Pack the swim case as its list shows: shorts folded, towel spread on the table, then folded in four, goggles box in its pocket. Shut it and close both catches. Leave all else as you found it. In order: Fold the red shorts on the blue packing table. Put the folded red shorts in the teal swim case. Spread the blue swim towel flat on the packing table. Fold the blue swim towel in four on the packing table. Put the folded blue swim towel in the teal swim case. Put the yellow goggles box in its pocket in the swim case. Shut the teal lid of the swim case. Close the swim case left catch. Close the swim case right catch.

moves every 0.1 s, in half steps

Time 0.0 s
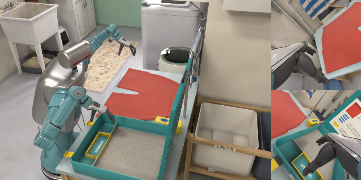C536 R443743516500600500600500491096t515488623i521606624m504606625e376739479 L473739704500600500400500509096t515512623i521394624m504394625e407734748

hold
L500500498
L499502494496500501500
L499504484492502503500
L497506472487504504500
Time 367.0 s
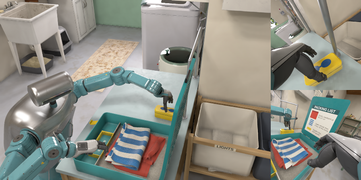C536 R447723444525586543596471501050t515515624i521579625m504579625e356727395 L539756560520597489460498409080t515500624i521406626m504405626e465718590

L500514500
L500520500
L500524500
L500526500502500500500
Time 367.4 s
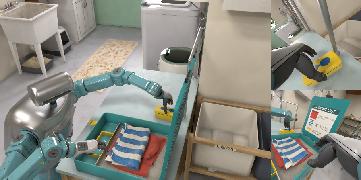C536 R447723444525586543596471501050t515515624i521579625m504579625e356727395 L539760560520597489459498409080t515500624i521406626m504405626e465720591

L500528500t500498500i500502500m500502500
L500528500t500495501m500501500
L500526500t500496500i500501500m500502500
L500522500m500501500
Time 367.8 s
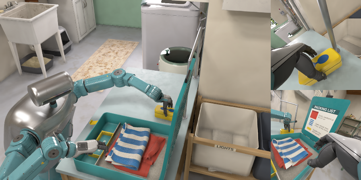C536 R447723444525586543596471501050t515515624i521579625m504579625e356727395 L539765560520597490459499409075t515497625i521408626m504406626e466723592

L498518500t500493500i500504500m500502499
Lt500499500i500501500m500500499
L500502500t500501500i500502500m500502500
hold
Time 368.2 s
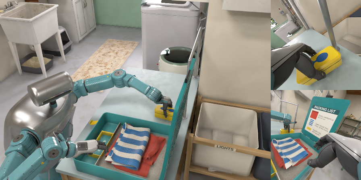C536 R447723444525586543596471501050t515515624i521579625m504579625e356727395 L539768560520597490459499409072t515495624i521410626m504409625e466724592

hold
Lt500497500i500502500m500503500
L500500500i500504500m500505500
Lt500499500i499500500m500501500
Lt500495500i500503500m500502500
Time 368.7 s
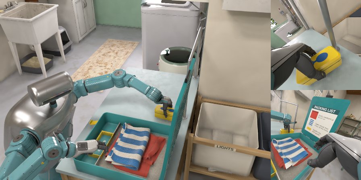C536 R447723444525586543596471501050t515515624i521579625m504579625e356727395 L539768560520597490459499409067t515494624i521412626m504412625e466724592

Lt501489500i500506500m500503500
Lt501485500i500509500m500505500
Lt500502500i500501500m500501500
Li500499500
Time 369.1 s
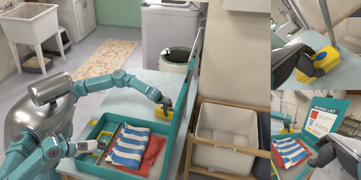C536 R447723444525586543596471501050t515515624i521579625m504579625e356727395 L539768560520597490459499409059t515488625i521415626m504415625e466724592

Lt500507500i500498500
Lt500504500i500499500
Lt500498500i500501500m500501500
Lt500492500i500504500m500502500
Lt500500499i500499500m500501500
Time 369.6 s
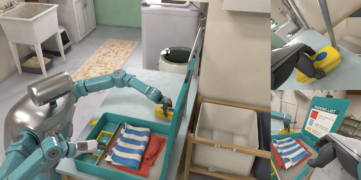C536 R447723444525586543596471501050t515515624i521579625m504579625e356727395 L539768560520597490459499409061t515491625i521415626m504415625e466724592

Lt500496500i500503500m500503500
Lt500492500i500506500m500504500
Lt501488499i500509499m500505499
Lt500491499i500506499
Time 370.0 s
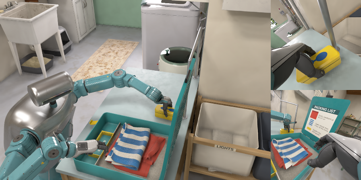C536 R447723444525586543596471501050t515515624i521579625m504579625e356727395 L539768560520597490459499409056t515488624i521417625m504417625e466724592

Lt500494500
Lt500496500i500503500m500503500
Lt500497500i500502500m500502500
L500494500t500498500i500501500m500501500
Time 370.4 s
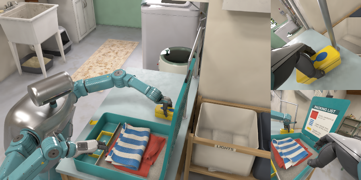C536 R447723444525586543596471501050t515515624i521579625m504579625e356727395 L539768560520597490459499409057t515489624i521417625m504417625e466724592

L500488500498502500500i500501500
L498482500t500498500
L498480500t500499500e496484501
L498480500i500501500
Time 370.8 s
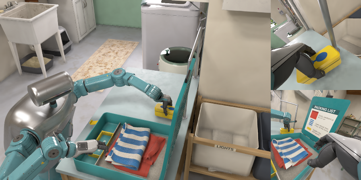C536 R447723444525586543596471501050t515515624i521579625m504579625e356727395 L538764560520597489459498409058t515490625i521417625m504417625e465722593

L498478500
L496478501500502500500
L496474501500506500500
L494472501500506500500
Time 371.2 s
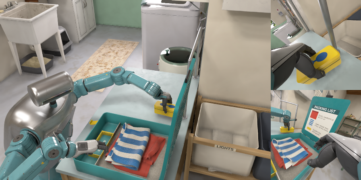C536 R447723444525586543596471501050t515515624i521579625m504579625e356727395 L538759560519597489456498410058t515490625i521417625m504417625e465720593

L492472499500506500500m500501500
L491470497500506500500
L489468498500506500500
L487466498500506500500
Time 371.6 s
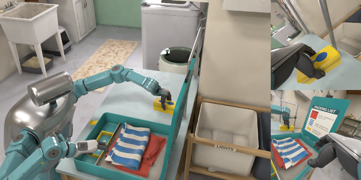C536 R447723444525586544596471501050t515515624i521579625m504579625e356727395 L536753560519597488453498412058t515490625i521417625m504417625e464717595

L486464498500506502500
L485462496500506502500
L485460496500506500500
L483460497500508500500e490476510
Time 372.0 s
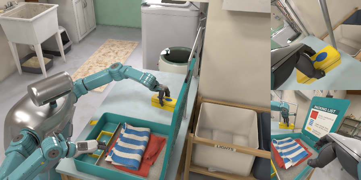C536 R447723444525586543596471501050t515515624i521579625m504579625e356727395 L532745559518597487448498414058t515490625i521417625m504417625e462714596

L484462499500506500500
L489476498
L496490499
hold
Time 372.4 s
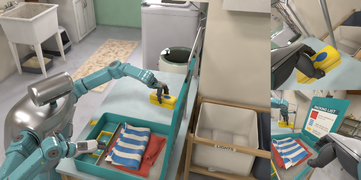C536 R447723444525586543596471501050t515515624i521579625m504579625e356727395 L531741559518598487447498415058t515490625i521417625m504417625e461711597

hold
Lt501497500
Lt501492500i500503500m500502500
Lt501491499i500505500m500503500
hold
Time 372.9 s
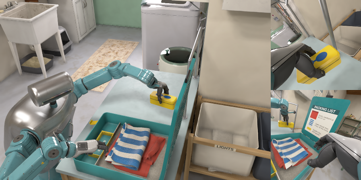C536 R447723444525586543596471501050t515515624i521579625m504579625e356727395 L531741559518598487447498415057t515489625i521417625m504417625e461711597

Lm500504499
hold
hold
L491498495500506500500
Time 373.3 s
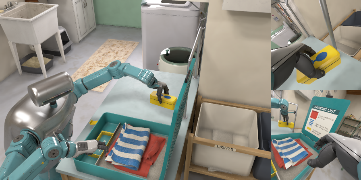C536 R447723444525586543596471501050t515515624i521579625m504579625e356727395 L531741559518598487447498415056t515489624i521418625m504418625e461711597

L480498489500510500500
L473498484500512500500
L470498481500514500500
L468498479500514500500
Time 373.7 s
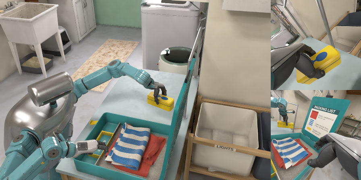C536 R447723444525586544596471501050t515515624i521579625m504579625e356727395 L526740556517598485440498420056t515489624i521418625m504418625e460711600

L466496479500516500500t500493500m500503500
L464496478498518500500
L461498474498518500500
L459498473500520500500
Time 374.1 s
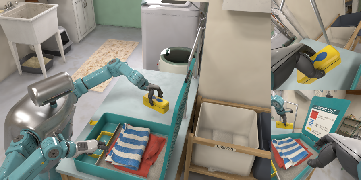C536 R447723444525586543596471501050t515515624i521579625m504579625e356727395 L518740551515597483430498428056t515489624i521418625m504418625e459711604

L457498473500520502500e494494511
L454498471500522502500e494494511
L452498470500522500500e493492509
L452498468500524500500
